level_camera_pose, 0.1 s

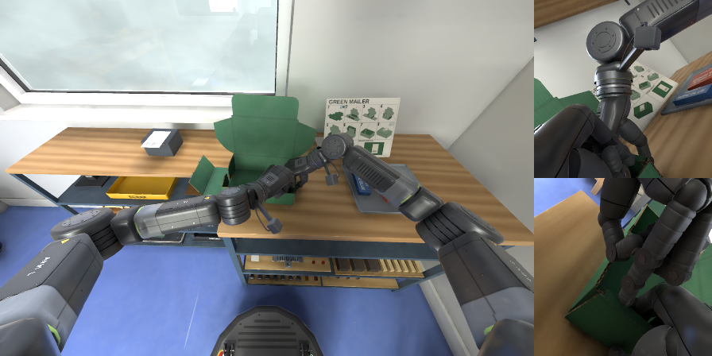R 93 497 417, 1 99 10, -99 0 11, 12, tips 15 35 122, 20 61 124, 4 62 124, -13 62 121, -29 62 109. L 75 435 369, 42 79 44, -55 61 -56, 0, tips 21 -44 80, 19 -52 126, 6 -44 74, -10 -40 66, -23 -38 60. Base. Head 0 42. Camera 520, 0 73 68, 100 0 0
R523624354501599510401500511012t500500500i500500500m500500500r500500500l500500500 L519609342542579544445561444000t500500500i500500500m500500500r500500500l500500500 B500500500 E500500

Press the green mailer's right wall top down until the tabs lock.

R523624355501599510401500511009t501502499m500499500l500499500 L519613342540581543444559442000i501518493m500500501r500501501l501501501
